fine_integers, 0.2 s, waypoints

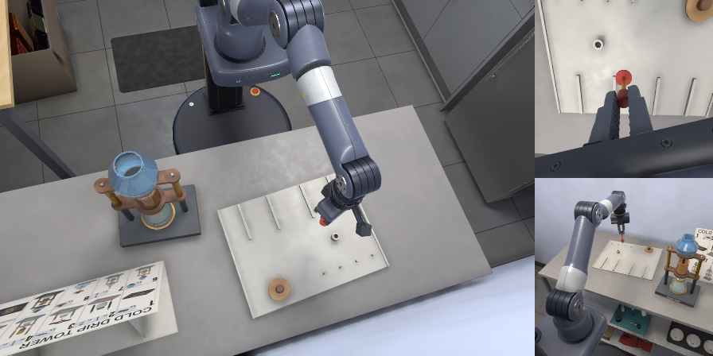R 688 58 218, 2 0 -100, 38 -92 1, 13. Base. Camera 878 -243 1103, -33 19 -92, 28 95 9
68780,5841,21771,30717,6148,363,1266,0,0,0

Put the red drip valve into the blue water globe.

66961,1726,24790,30859,4905,406,7,-2,1,2
